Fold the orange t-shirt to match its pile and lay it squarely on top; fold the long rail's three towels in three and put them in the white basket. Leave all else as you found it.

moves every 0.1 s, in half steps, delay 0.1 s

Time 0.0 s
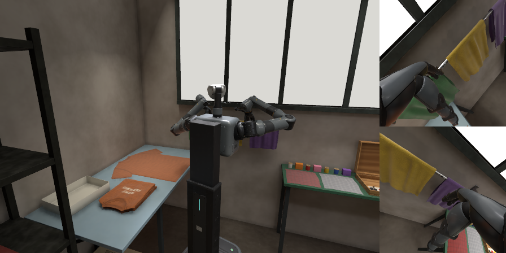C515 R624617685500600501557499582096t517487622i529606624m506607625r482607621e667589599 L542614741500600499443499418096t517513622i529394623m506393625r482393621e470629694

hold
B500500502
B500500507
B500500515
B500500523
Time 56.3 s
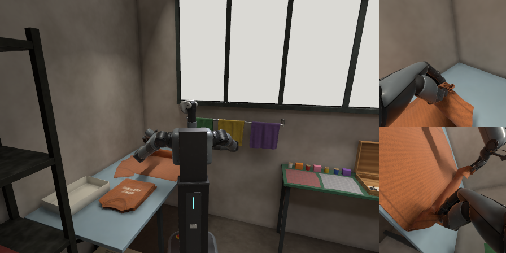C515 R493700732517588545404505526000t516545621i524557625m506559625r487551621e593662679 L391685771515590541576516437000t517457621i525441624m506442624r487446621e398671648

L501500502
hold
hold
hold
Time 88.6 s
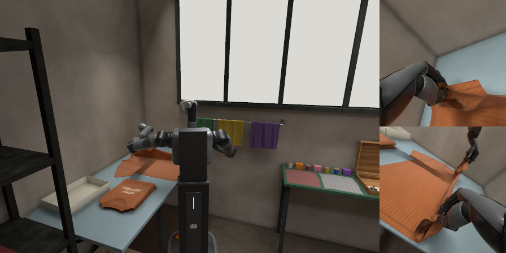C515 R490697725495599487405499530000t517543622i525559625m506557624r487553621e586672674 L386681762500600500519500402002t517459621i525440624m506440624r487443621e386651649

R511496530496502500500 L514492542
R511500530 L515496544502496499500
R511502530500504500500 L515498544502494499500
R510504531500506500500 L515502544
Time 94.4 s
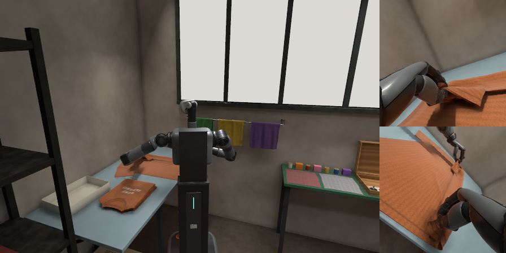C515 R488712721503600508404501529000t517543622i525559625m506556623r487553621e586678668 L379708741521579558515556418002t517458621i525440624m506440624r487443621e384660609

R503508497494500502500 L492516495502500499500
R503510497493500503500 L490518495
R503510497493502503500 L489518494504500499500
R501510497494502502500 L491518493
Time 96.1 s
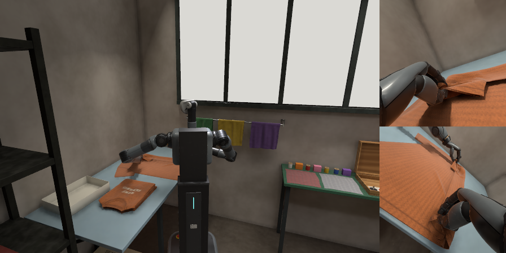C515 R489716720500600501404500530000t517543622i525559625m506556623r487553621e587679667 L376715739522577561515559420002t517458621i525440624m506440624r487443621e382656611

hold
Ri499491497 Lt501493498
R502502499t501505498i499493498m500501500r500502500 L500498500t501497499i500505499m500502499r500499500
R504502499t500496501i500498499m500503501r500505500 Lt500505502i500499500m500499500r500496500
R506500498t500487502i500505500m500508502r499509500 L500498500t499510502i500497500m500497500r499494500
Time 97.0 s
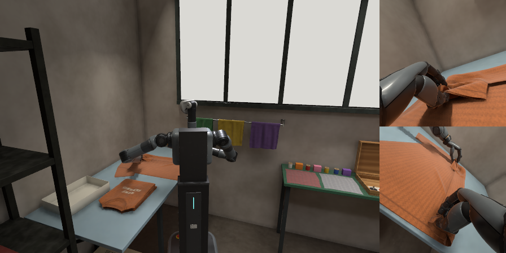C515 R490717719500600501404500530014t517532624i525562625m506563625r486562621e588679666 L375714739522577561515559420017t517470623i525437624m506436624r486436621e382656611

Rt500498500i500501500m500503500r500503500 L502498499t500501500i500499500m500499500r500499500
R504500499t500493500i501507500m500506500r499508500 Lt500504500i500496500m500496500r500496500
R506500498t500497500i500502500m500501500r500503500 L500498500t500502500i500498500m500498500r500498500
R506500498t500492500i501507500m500505500r499507500 L500498500t500505500i500495500m500495500r500495500
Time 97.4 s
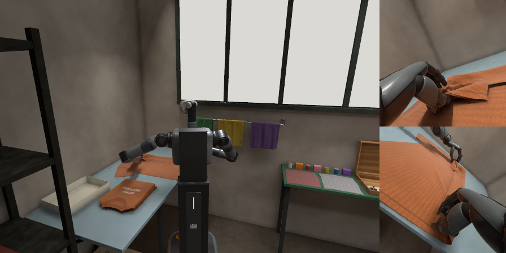C515 R491717719500600501404500530026t517526623i525568625m506569625r486568621e589679665 L376714739522577560515558420024t516473624i525433625m506433625r486433621e382656611

R506500498t500498500i500502500m500501500r500502500 Lt500501500i500499500m500499500r500499500
R506500498t500493500i501507500m500506500r499507500 L500498500t500505500i500495500m500495500r500495500
R504500499t500498500i500502500m500502500r500502500 Lt500502500i500499500m500499500r500498500
R504500499t500493500i501507500m500507500r499507500 L502496499t500506500i501494500m500494500r499494500
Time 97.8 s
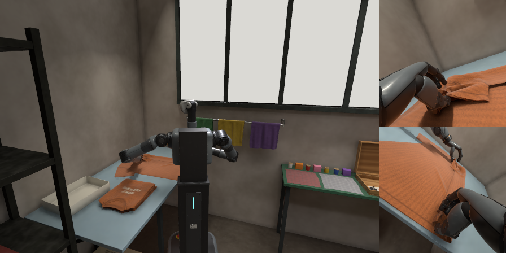C515 R492717719500600501404500530036t517521623i526573625m506573625r485573621e590679665 L375713739522577561515559420031t516477624i526430625m506430625r485429621e382656611

R504500499t500492500i501507500m500508500r499508500 Li500496500m500496500
Rm500507500
hold
hold
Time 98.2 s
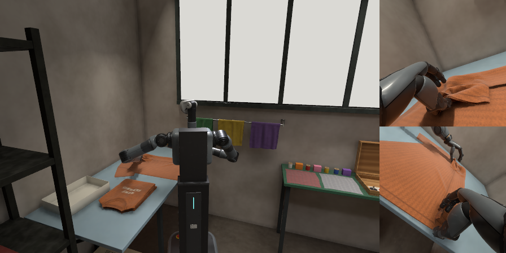C515 R493717718500600501404500530053t517512623i527581625m506582625r484582621e590679664 L376713739522577560515558420041t516482624i526424625m506424625r485424621e382656610

hold
hold
R501488497 L498494490499500503500
R500476496498502501500 L497486480497500503500
R498470494 L494482472494498500500
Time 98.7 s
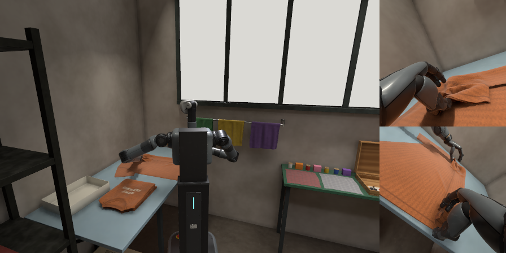C515 R493716718500600501404500530055t517511623i527582625m506583625r484583621e590679664 L375712738521577560515558420042t516483624i526424625m506424625r485423621e382656609

R498468494500498500500t500499500i500501500m500501500r500501500 L494478472491496499500t501502500i500498500m500498500r500499500
R497472493500496500500 L496480478487488499500r500498500
R497478493500496500500t500498500i500502500m500502500r500501500 L495480482481482496500
R496476489500496500500 L491478478479478495500t500503500i500497500m500497500r500497500
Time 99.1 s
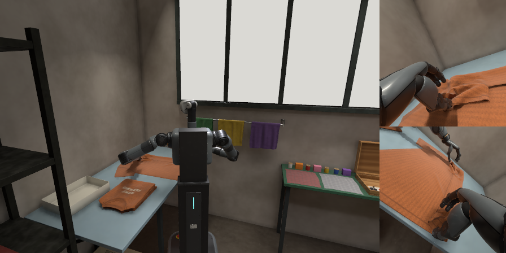C515 R492709717500600500404500529056t517510623i527583625m506583625r484584621e591677666 L374708732518581556519553417045t517484624i526423625m506423625r485423621e385658602

R496474484500496500500t500498500i500502500r500501500 L490474478479476495500t500502500i500498500m500498500
R495472481500494500500m500501500 L488472475477476496500t500504500i500496500m500496500r500496500
R492472479500494500500t500498500i500502500m500501500r500502500 L488466475477476496500t500502500i500498500m500498500r500498500
R491470478498496501500i500501500 L487464473479476495500t500505500i500496500m500496500r500496500
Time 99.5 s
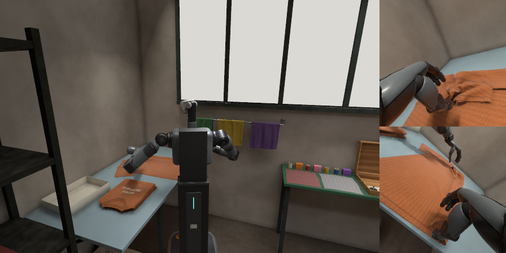C515 R491704713500600500403500525060t517509623i527585625m506585625r484585621e591676667 L372703727513589544535537414050t517486624i527420625m506420625r484420621e393670597

R491468476498496501500i500501500m500502500 L487462471479478495500t500502500i500498500m500498500r500498500
R491468476500496500500t500499500m500501500 L489462470481480496500t500504500i500496500m500496500r500496500
R491470478500496500500i500501500m500501500r500501500 L490466474483482496500i500498500m500498500r500498500
R493476481500496500500 L490472478486486497500t500504500i500497500m500497500r500497500
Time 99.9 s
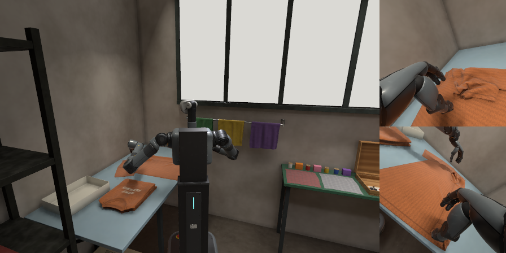C515 R489696708500600500402500522062t517507623i527586625m506586625r484586621e590675669 L368694719509595531553522418058t517491624i527416625m506416625r484415621e392668597

R495482487 L492478486489490498500i500498500m500498500
R497492493 L497490493494494500500
L499496498498498501500
hold
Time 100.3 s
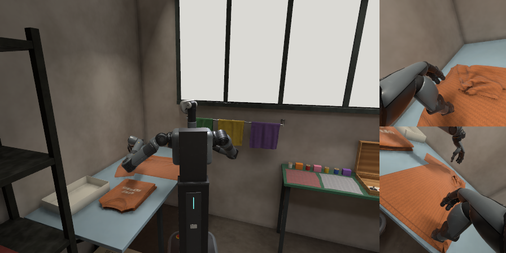C515 R488693705500600500402500521063t517507623i527587625m506587625r484587621e590674670 L367690716508596525559516421063t517493624i527414625m506413625r484413621e391667597

R500498500
hold
hold
R500496500 L500494500
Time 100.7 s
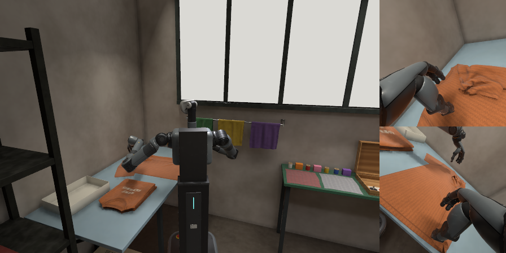C515 R488693705500600500402500521063t517507623i527587625m506587625r484587621e590674670 L367690716508597525559515420064t517494624i527414625m506413625r484413621e391667597

R500484500e497488497 L500482500e500482500
R500468500e497470497 L502468499e500466500
R502462499e499462498 L502464499e502460499
R502470499e499470498 L502472499e500470500
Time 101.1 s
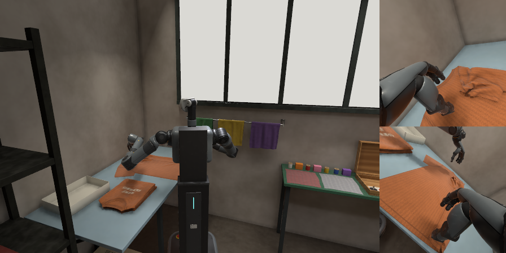C515 R488688705500600500402500521063t517507623i527587625m506587625r484587621e589671670 L367685716508597525559515420064t517494624i527414625m506413625r484413621e391663597

R500484500e500484500 L500484500e500484500
Re500496500 Le500496500
hold
hold
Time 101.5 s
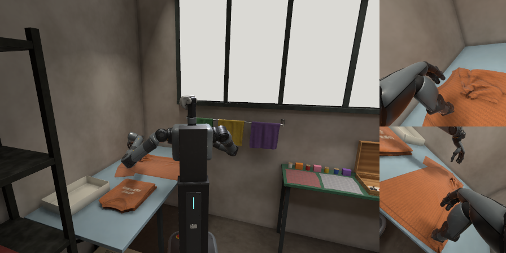C515 R488685705500600500402500521063t517507623i527587625m506587625r484587621e589667669 L367682716508597525559515420064t517494624i527414625m506413625r484413621e391658597

hold
R495506487500498500500 L498502488498496501500
R489512472t500501500i500499500r500499500 L493508475496490500500t500499500
R484518457500498500500m500499500 L488514462494486500500t500497500i500502500m500501500
R479522446500496500500t500502500i500497500m500498500r500498500 L487518454492482501500t500499500i500501500r500501500
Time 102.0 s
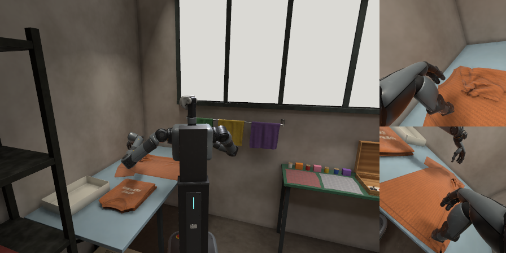C515 R487686702500600500402500520063t517507623i527586625m506587625r484587621e589668668 L366683713507597523562514422064t517494624i527414625m506413625r484413621e392659595

R476526438500494500500t500505500 L486520447489478500500t500498500i500502500
R474530433t500502500m500498500r500498500 L482524441489474500500t500493500i500504500m500503500r500502500
R474532433500496500500t500503500i500498500r500498500 L482524441489474500500t500499500i500501500m500501500
R474530433500494500500t500507500i500495500m500497500r500497500 L482524443487474501500t500495500i500503500m500503500
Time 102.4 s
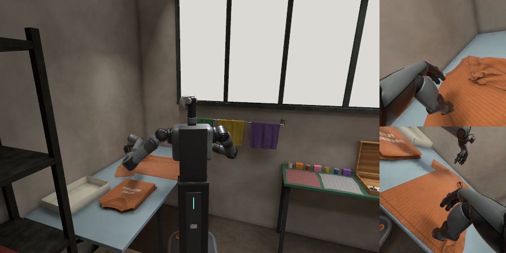C515 R481692689500600500401500517057t517510623i527584625m506585625r484585621e587672664 L362688701504598518574509433059t517491624i527416625m506415625r484414621e395660589

R476528436500494500500t500501500i500499500m500499500 L483526444487472499500t500502500i500499500m500500499
R477528440500494500500t500505500i500497500m500498500r500497500 L484526448487472499500m500501500r500501500
R479526446500494500500t500499500i500499500m500498500 L484524453485474501500i500499500e506498489
R482522453500496500500t500503500i500497500 L486522458487476501500e503498492
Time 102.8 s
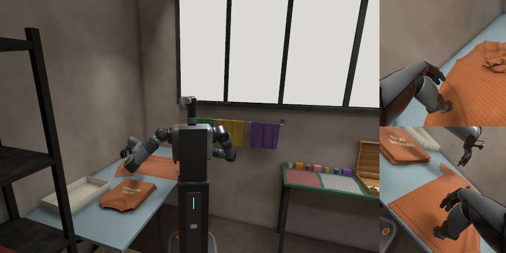C515 R476699675500600500401500512052t517514624i527581625m506583625r484582621e584677660 L358693689502600509586503450056t517489624i527417625m506416624r484415621e399662584

R489514470t500499500i500499500m500498500e499494513 L493514475492484501500e501500497
Rt500499500e512466547
Ri500501500e517452560
Re513450557 L501500502
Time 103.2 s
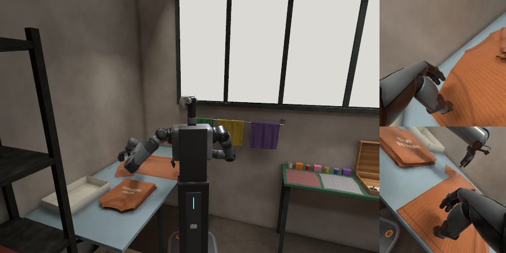C515 R473702668500600500401500511049t517514624i526579625m506580625r484581621e585672666 L356696683500600503592501460057t517490624i527417625m506417625r484416621e400661584

Re511448556
R499500498500498500500r500499500e506450549 L499500496500498500500t500499500i500501500r500501500
R495510481500496500500t500501500i500499500m500499500e495476526 L493512481497490499500
R487520460500494500500e484508502 L486526463496480500500
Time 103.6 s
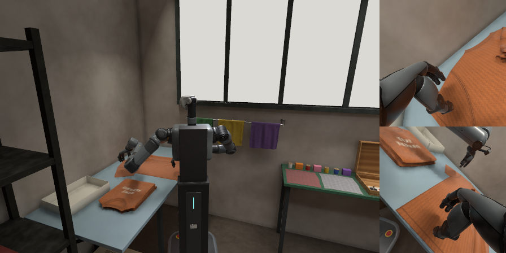C515 R473702668500600500401500510050t517514624i527580625m506580625r484581621e586664675 L356697682500600503592501461057t517490624i527417625m506417625r484416621e400661584

R480526443500494500500e474526488 L482536447496476500500
R478530438500492500500 L479540440497476499500
R480528441500490500500 L480542443500476500500
R483524451500490500500e476512499 L484540453500478500500
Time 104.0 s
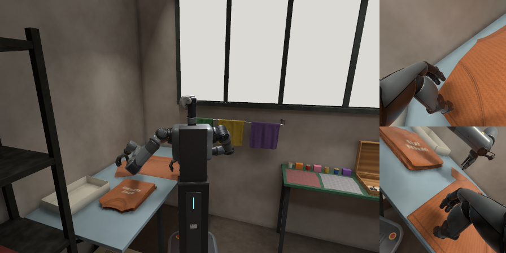C515 R469708657501600500400501505048t517515624i526579625m506580625r484580621e581667674 L352704672500600500597500476056t517489624i527417625m506417625r484417621e404663579

R489520466498492501500e482502505 L489536466498482501500
R493512481498494501500 L492526479498486501500
R497506493 L496514491500492500500
L499504498
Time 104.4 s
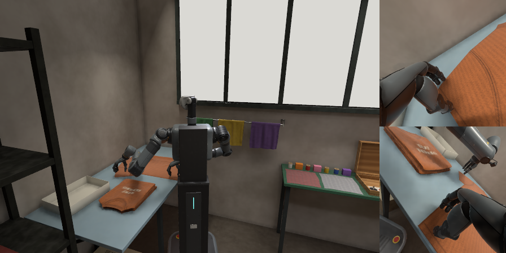C515 R466712649501600500400501499048t517515624i526579625m506579625r484580621e577669674 L349712664500600500600500491056t517489624i527417625m506417625r484417621e408665577

hold
hold
R501506502501502502500 L499506498
R501512502501504502500 L497514497
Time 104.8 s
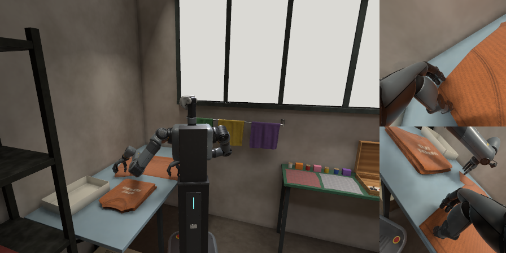C515 R466712649500600500400500499048t517515624i526579625m506579625r484580621e577669674 L349712663500600500600500492056t517489624i527417625m506417625r484417621e409665577

R503514501500506500500 L496518495500498500500
R503514501500508500500 L497518497
R501516504500506500500 L497518497
R501514504502506499500 L497518497
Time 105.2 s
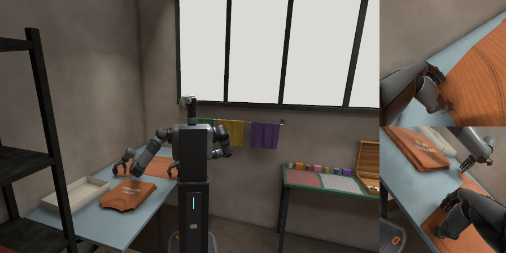C515 R467716649500600500400500504048t517515624i526579625m506579625r484580621e578671671 L348716663500600500600500492056t517489624i527417625m506417625r484417621e410666577

R501508502 L499512498
hold
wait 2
R500502500 L499500498
R500504500 L499504498
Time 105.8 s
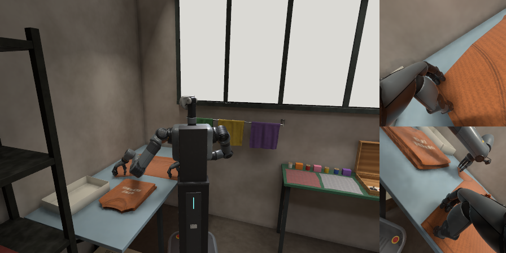C515 R467717650500600501400500506048t517515624i526579625m506579625r484580621e578672670 L348718662500600500600500492056t517489624i527417625m506417625r484417621e410667577

R502506499 L500506500
R502506499 L501506502
R500506500 L500506500
R500506500 L500506500
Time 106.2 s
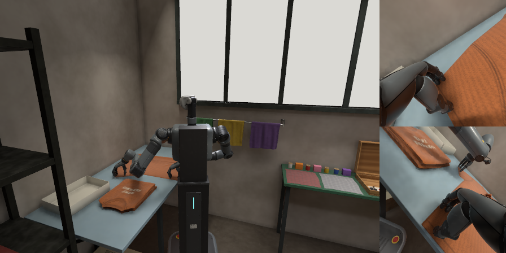C515 R467718650500600501400500506048t517515624i526579625m506579625r484580621e578672669 L348719662500600500600500492056t517489624i527417625m506417625r484417621e410667578

R500506500 L500508500
R500508500
L500508500i500499500
Lt500500499
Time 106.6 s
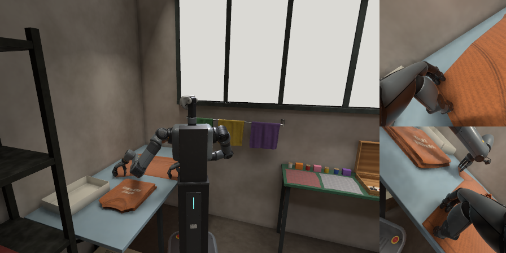C515 R467719650500600501400500506048t517515623i526579625m506579625r484580621e578673669 L348720662500600500600500492056t517490624i527417625m506417625r484417621e411667578

hold
R500506500
Rt500503500i500499500m500499500r500495500 Lt500497500i500501500m500501500r500505500
Rt501509499i500495499m500497499r501493500 Lt500491500i500505500m500503500r501506500
Rt501515498i499492499m500496499 Lt501485499i499508499m500505499
Rt501516497i499491499m500495499 Lt501483498i499510499m500506499r500504499
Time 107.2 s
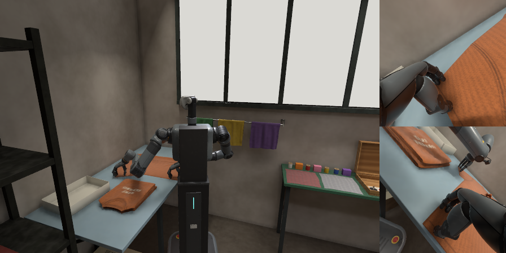C515 R467719650500600501400500506043t517518623i526576624m506578624r485575621e578673669 L348720662499600500600501492051t517486623i527419625m506418624r485421622e411667578

Rt501513498i499493499m500495500r500497500 Lt501486498i499509499m500506499r500504499
Rt501506499m500495500r500496500 Lt500493499m500505500r500505500
Rt500504500i500495500m500495500r500495500 Lt500497500i500504500m500504500r501506500
R500506500t500500501i500498500r500495500 Lt500500501m500503501r501506500
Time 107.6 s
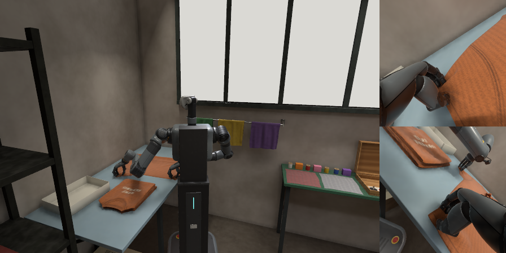C515 R467719650500600501400500506022t518532621i526568623m506573623r485571621e578673669 L348720662500600500600500492029t518472622i526428624m506425623r485426621e411667578

Rt500498501 L501508497t500502501i500501501
R502506499t500496502i500500501m500498501r500496500 Lr500503500
Rt500496501r500498500 Lt499503501
Rt500494502i500502501m500499501r500501500 Lt499504500i500499500r500498500
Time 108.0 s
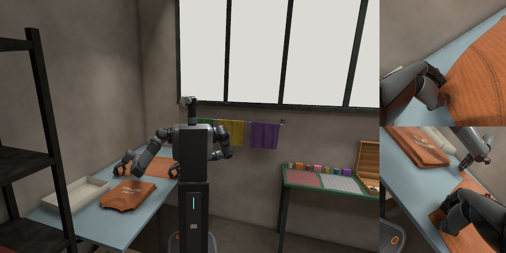C515 R466719650499600501400499506020t517532622i525567624m506570624r486566621e578673669 L348720662499600501600501492028t518473623i526429624m506427624r486432621e411667578

Rt500496501i500501500m500501500 Lt499504501m500501501r500496500
Rt499493502i500503501m500499501r500504500 Lt499504501
Rt499496501i500501500m500501500r500499500 L502508499t500502501r500501500
Rt500503500i500497500m500499500r500497500 Lt500495499i500502500m500501500r500505500
Rt501510498i499493498m500497499r500496500 L500508500t501488498i500506499m500503499
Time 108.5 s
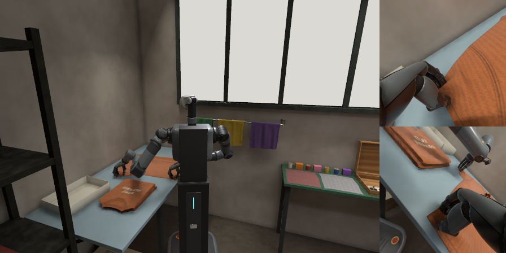C515 R466719650500600501400499506024t517529623i525568625m506570624r486567621e578673669 L348720662500600500600501492031t517477623i526429624m506428625r485430621e411667578

Rt501513496i499492498m500495499 Lt501484497i499508499m500504499
R501506502t501512497i499493498r500498500 Lt501487497i499507499
Rm500496500r500498500 Lt501491497i500505499m500503499r500502500
Ri500497499m500497500 Lt500494498i500504499m500503500r500503500
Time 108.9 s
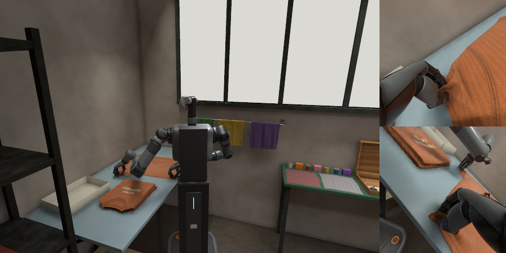C515 R467719650500600501400500506008t518540620i525561623m506567623r486564621e578673669 L348720662500600500600500492014t518464621i525436623m506432623r486434621e411667578

R502506499t500503499i500497500m500497500r500498500 L501506497i500503500m500503500r500503500
Rt500504499i500496500m500497500r500498500
L502506499t500496499i500503500m500502500r500502500
Ri500496499m500497500r500498500 L500508500m500502500r500502500
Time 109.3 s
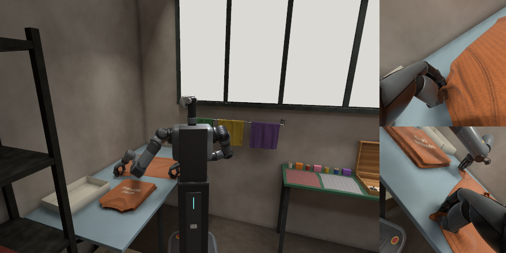C515 R466719650499600501400499506004t517542620i525560623m506565623r486561621e578673669 L348720662500600500600500492006t518460620i525440623m506435623r486437621e411667578

R503508501t501505499i500495499m500497500r500498500 Lm500502500r500502500
Rm500497500r500498500 Lt501496499i500503499m500502500r500502500
Rm500497499r500498500 Lm500502500
Rt501506498i500494498m500496499r500498500 Lt501495499
Li500503500m500502500r500501500
hold
Lm500502500r500501500
Lt500494498i500504499r500502500
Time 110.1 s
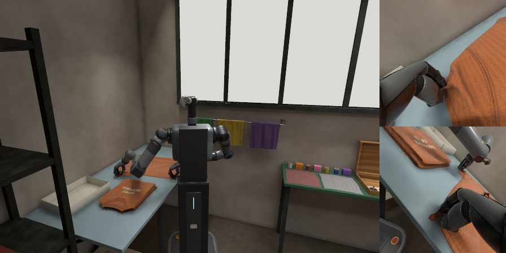C515 R466719650499600501400499506002t518542621i525559624m506562623r486558621e578673669 L348720662500600500600500492003t518459621i525441623m506438623r486441621e411667578

Lm500503500
hold
Li500504499
Lr500501500
Lt501493498
Li500505499
hold
Lm500503500
R501504502497500499500 L503504501497500499500m500503499r500501500
R501500504496502500500 L503494503496500500500
R503496503494502500500 L503482507494502500500t501492498i500506498m500503499
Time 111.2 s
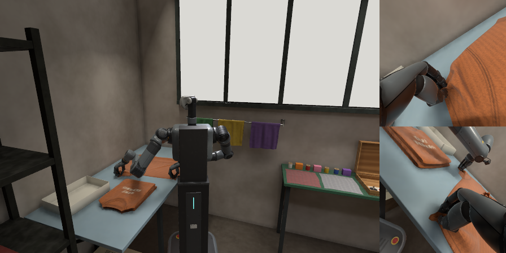C515 R466719650499600500400499506002t518542621i525559624m506562623r486558621e578673669 L348720662500600500600500492002t518459621i525442624m506440624r487443621e411667578

R503490503492502501500 L502470512494504502500
R503482507490502502500 L504462516493504503500r500501500
R503480507488502502500r500499500 L505458518490502502500t501492497m500504499
R502480510488502502500 L505458519490502502500t501491497i499507498r500501500
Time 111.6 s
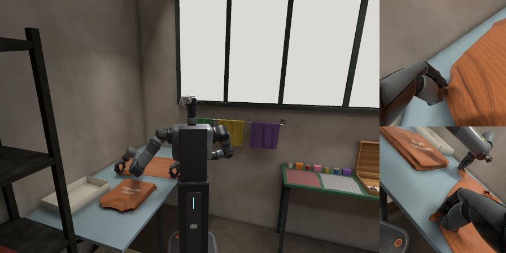C515 R467717651498600494400499507002t518542621i525559624m506562624r486558621e580671670 L349714664498600495600501490001t518458622i525442624m506440624r487444621e408667580

R502480512489502504500 L507456523491504504500r500501500
R504482511489502504500 L509456522491504504500e473488523
R504482511489502504500 L509458524490504502500r500501500e471488526
R504482511488502502500 L508460527490504502500m500504499r500501500e472492532
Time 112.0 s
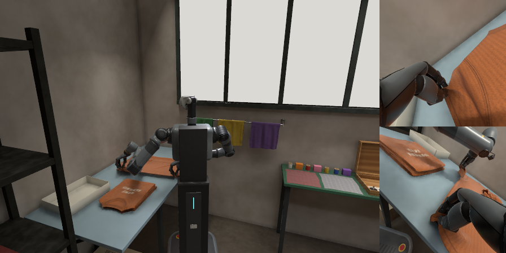C515 R468712653495599484401496509002t518542621i525559624m506562624r487557621e584668672 L350703670496599487599503487001t518459622i524442624m506441624r487445621e401664586

R505482513488502502500 L509462529491502504500e473494536
R506484515488502502500 L510464531491502504500t501490496
R506484515489502504500 L510466532490504502500i499508497m500504498r500501500
R506484517489502504500 L511466534490504502500
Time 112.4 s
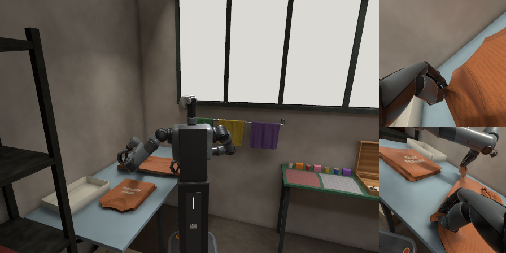C515 R468709655493597476401495511002t518542621i525559624m506562624r487557621e585666673 L352696675493598481599504485001t518459622i524442624m506441625r487446621e397663592

R506484517486502503500 L512468536490504502500
R505486519486504503500 L511470539490504502500
R505488519488504502500 L511476541490502502500
R508488521488502502500 L514478542490502502500
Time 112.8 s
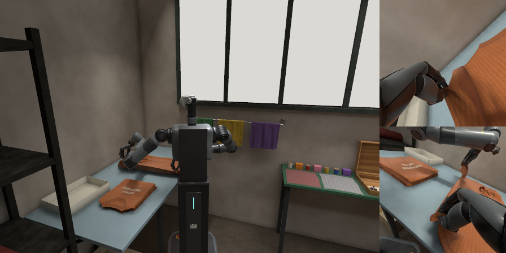C515 R469705658489594467401493514002t518542621i525559624m506562624r487557621e589662675 L354689683491596473598504482000t518459622i524442624m506441624r487446621e392662603

R508488521487502505500 L514478542491504504500
R508490521487502505500 L515480544491504504500
R508494521486502503500 L513484546490504502500e481476552
R506494521486502503500 L514488548490504502500e467450549
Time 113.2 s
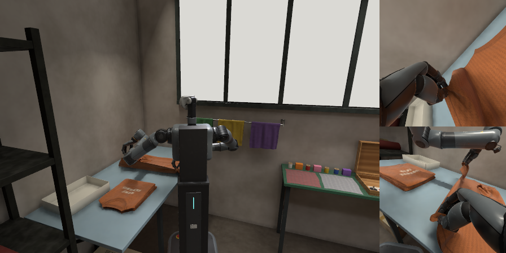C515 R471702663486590459402492516002t518542621i525559624m506562624r487557621e591658677 L357684692488593466598505479000t518459622i524442624m506441624r487446621e388660615

R507494523488502502500 L515490546490504502500e464434546
R509496522488502502500 L515492546490504502500e472436549
R509498522486502503500 L513496546490504502500e482446554
R509500522486502503500 L514500548490504502500e492458557
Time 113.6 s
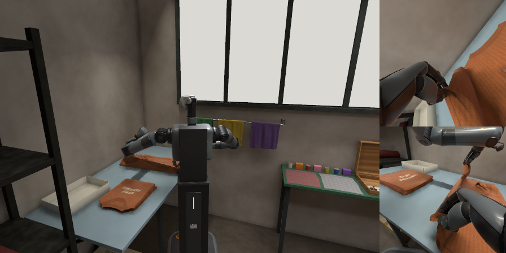C515 R472701667483585450402491518002t518542621i525559624m506562624r487557621e593655678 L361682702486590458597505476000t518458622i524442624m506441624r487447621e382648626

R509502522486502503500 L514504548492502501500e500472556
R509504522486502503500e501492504 L515508546492502501500e506480555
R508504521486502503500 L515510546489504500500e511486556
R506504521486502503500 L513512546489504500500e517496556
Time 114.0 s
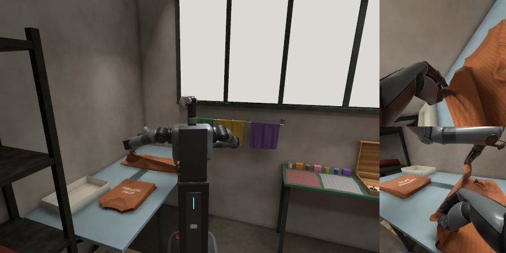C515 R474701672480578441403491521002t518542621i525559624m506562624r487557621e594653679 L364683714483585450596504474000t518458622i524442624m506441624r487447621e382640643

R507506519486502503500 L515518544490504502500e521502554
R507508519486502503500 L514520542490504502500
R507512519486502503500 L513524540490504502500
R505512519485502501500 L512528538490504502500
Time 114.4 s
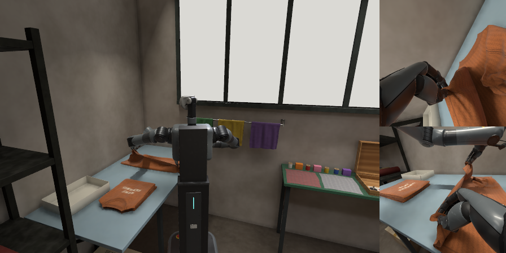C515 R476702676477572434403490523002t518542621i525559624m506562624r487557621e594655678 L367686722481581444596502471000t518458622i524442624m506441624r487447621e386641652

R505514518485502501500 L512532536490504502500
R506516515488502502500 L511534534490504502500
R507518512488502502500 L510536532490504502500
R505516513486502503500 L509538529490504502500
